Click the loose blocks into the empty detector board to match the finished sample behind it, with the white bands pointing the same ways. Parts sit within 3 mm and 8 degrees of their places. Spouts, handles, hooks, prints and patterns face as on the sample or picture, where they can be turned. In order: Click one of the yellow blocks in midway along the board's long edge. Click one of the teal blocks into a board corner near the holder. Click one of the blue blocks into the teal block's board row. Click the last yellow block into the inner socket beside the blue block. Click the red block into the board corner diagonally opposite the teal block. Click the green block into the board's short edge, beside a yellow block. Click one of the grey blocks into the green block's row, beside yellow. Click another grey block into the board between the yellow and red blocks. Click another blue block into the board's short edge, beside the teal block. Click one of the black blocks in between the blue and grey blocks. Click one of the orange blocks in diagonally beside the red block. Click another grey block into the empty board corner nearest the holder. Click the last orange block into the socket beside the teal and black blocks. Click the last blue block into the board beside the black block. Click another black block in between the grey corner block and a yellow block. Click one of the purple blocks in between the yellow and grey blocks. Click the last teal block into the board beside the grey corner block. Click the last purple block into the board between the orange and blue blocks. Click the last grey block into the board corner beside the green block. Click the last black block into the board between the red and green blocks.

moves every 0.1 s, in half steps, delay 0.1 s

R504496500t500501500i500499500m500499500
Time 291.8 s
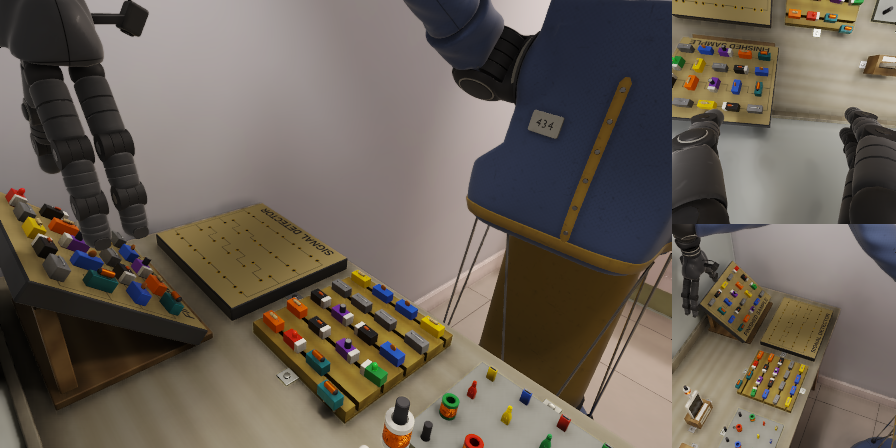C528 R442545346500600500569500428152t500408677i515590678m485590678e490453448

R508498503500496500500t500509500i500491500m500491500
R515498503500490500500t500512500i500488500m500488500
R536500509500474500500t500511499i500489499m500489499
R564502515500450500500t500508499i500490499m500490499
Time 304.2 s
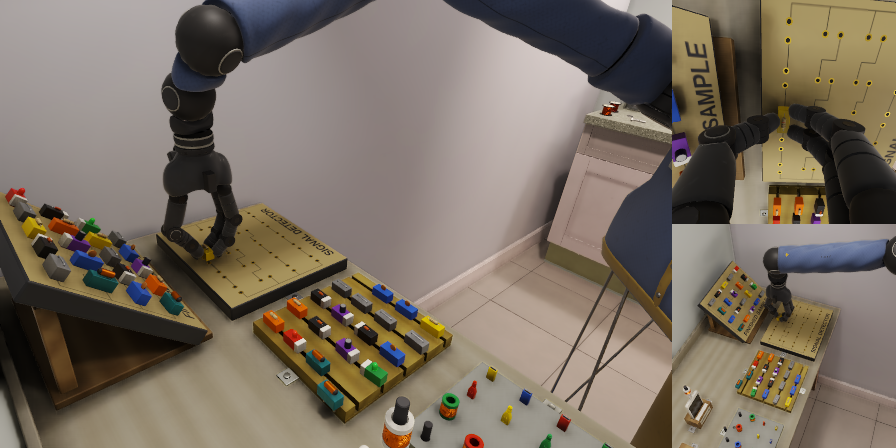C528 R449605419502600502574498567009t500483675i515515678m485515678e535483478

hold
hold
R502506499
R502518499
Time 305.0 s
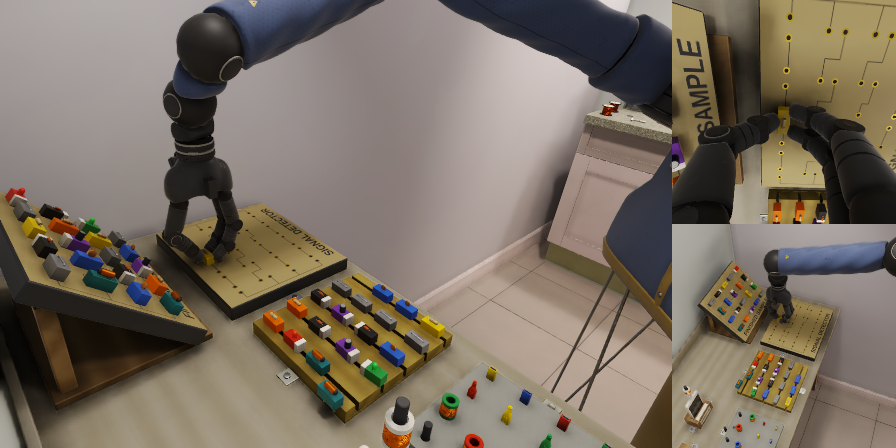C528 R449608419501600501574498567009t500484675i515515677m485515677e535485478

R503530501
hold
R503516501
R503504501
R503498501
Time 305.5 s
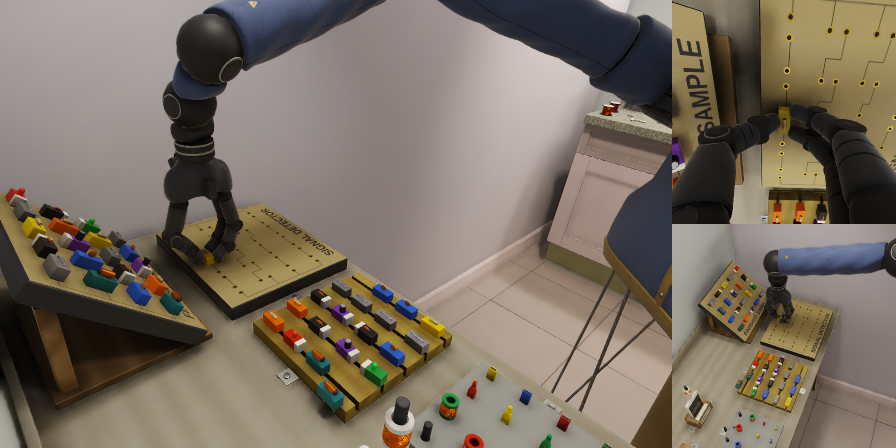C528 R449608419501600501574498567009t500484674i515515677m485515677e535485477

R503492501
R502492499
R502492499
hold
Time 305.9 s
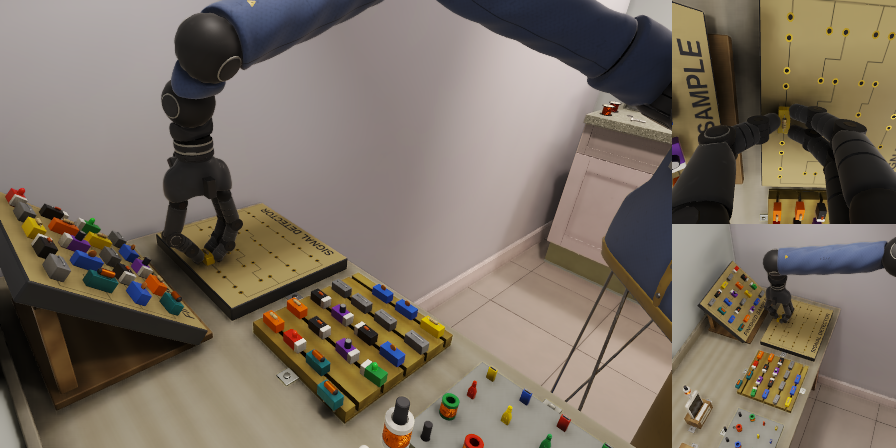C528 R449608419502600502574498567009t500484675i515515677m485515677e535485478

hold
Rt500520491i500484494m500484494
R502494499t500501500i500499500m500499500
Rt500499500i500501500m500501500
R502492499t500498499i500502499m500502499
R502486499t500499499i500501499m500501499
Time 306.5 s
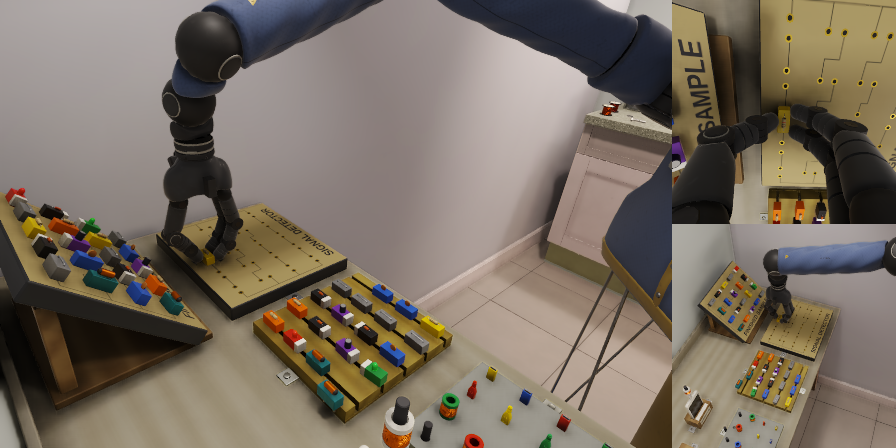C528 R449607419502600502574498567014t500481676i515517678m485517678e535484478

R502476499
R503468496
R505462493t500499501i500502501m500502501
R515468481t500498501i500503501m500503501
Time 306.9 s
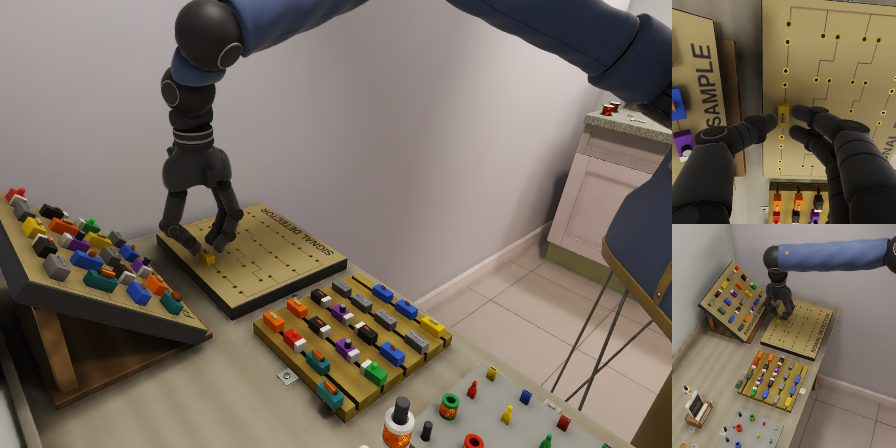C528 R449602419501600501574498567015t500481675i515518677m485518677e536482478

R529480465
R548490440t500498501
R561496422i500501500
R570498408m500501500
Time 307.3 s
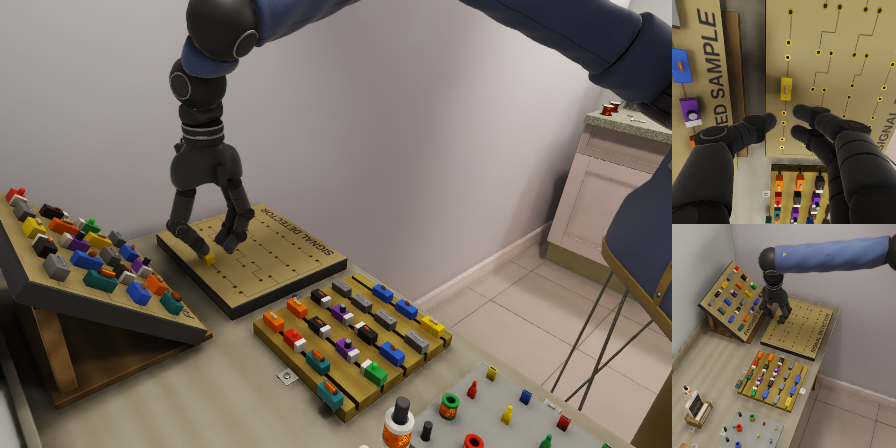C528 R456599410501600502574498567020t500478676i515520678m485520678e537479477

R573498406498500501500e499494471
R573498406
R573498406
R572500409
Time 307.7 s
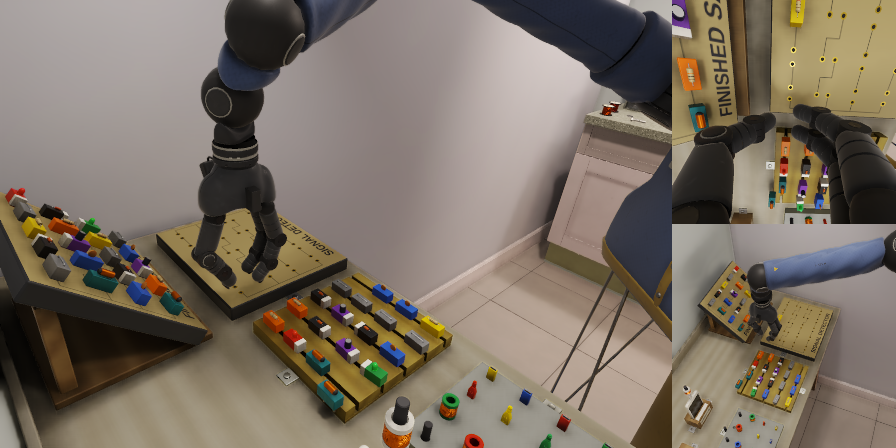C528 R472599390500600501574499567021t500478676i515521678m485521678e538476472

R572500409
R573498406498500501500
R573498406
R572500407
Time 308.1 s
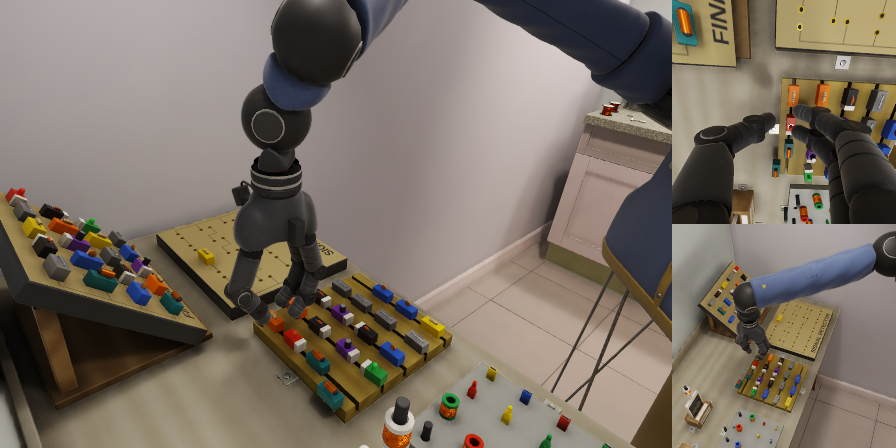C528 R488599370500600501574500567021t500478676i515521678m485521678e537476463

R570502408
R565506417498498501500e500506444
R555508431
R537506454
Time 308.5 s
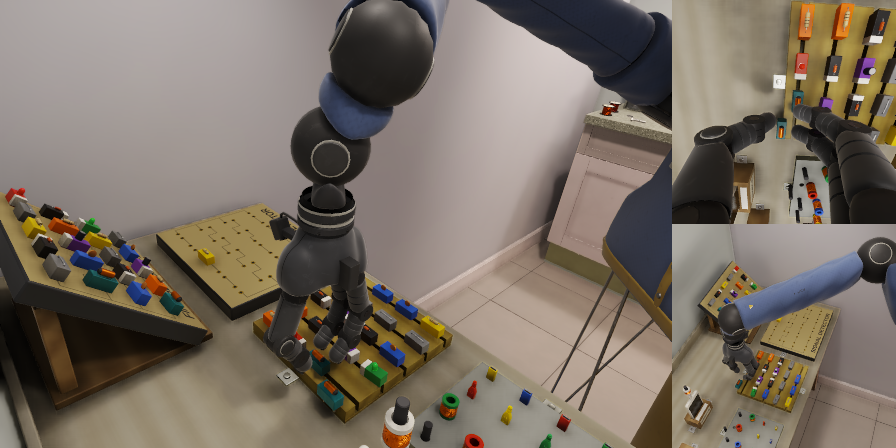C528 R502600352499600500574500567021t500478676i515521678m485521678e537477451

R519506477
R507502492
hold
hold
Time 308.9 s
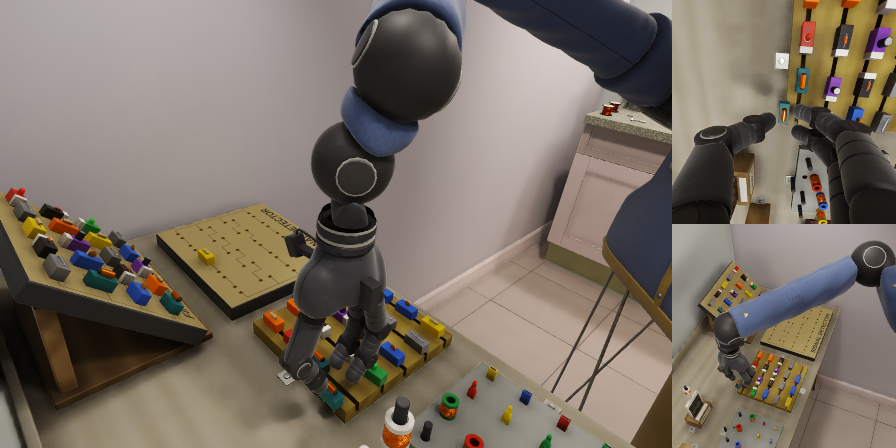C528 R506602347499600500574501567021t500478676i515521678m485521678e537478446

hold
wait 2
R501498502
hold
hold
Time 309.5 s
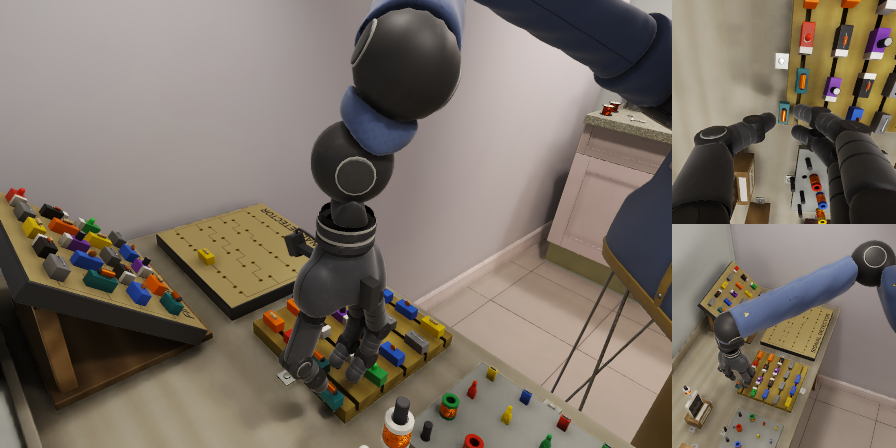C528 R506602347499600500574501567021t500478676i515521678m485521678e537478446

hold
R501506497500504500500
R501514497500506500500
R501522497
R501524497500502500500
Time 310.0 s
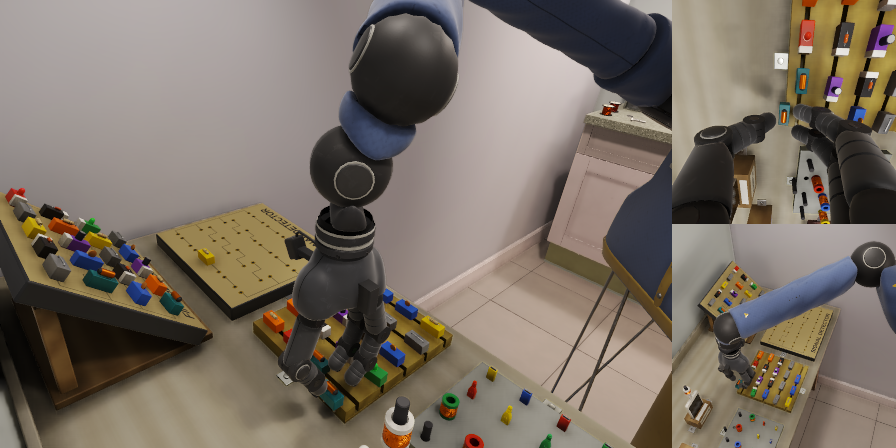C528 R505603347499600500575501566021t500478676i515521678m485521678e537479446

R502522499
R502514499
hold
hold
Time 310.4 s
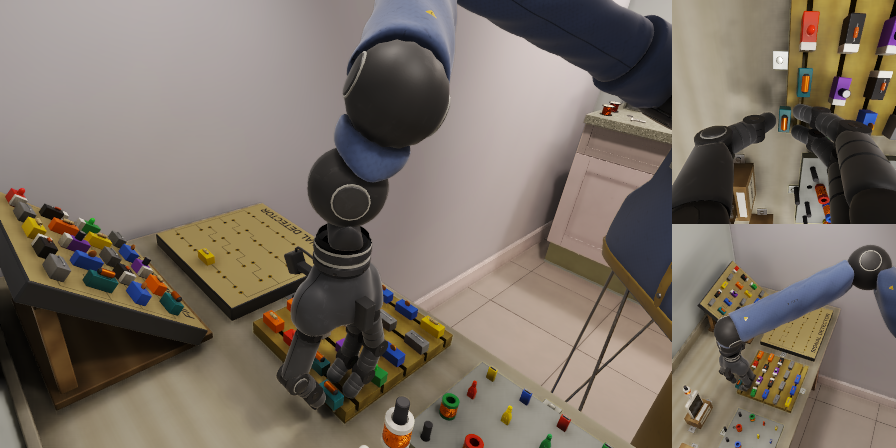C528 R505608347500600500576500565021t500478676i515521678m485521678e535483446

R502498499
hold
Rt500504500i500496500m500496500
Ri500495500m500495500
Rt500505500m500495500
Rt500502500i500495500m500495500
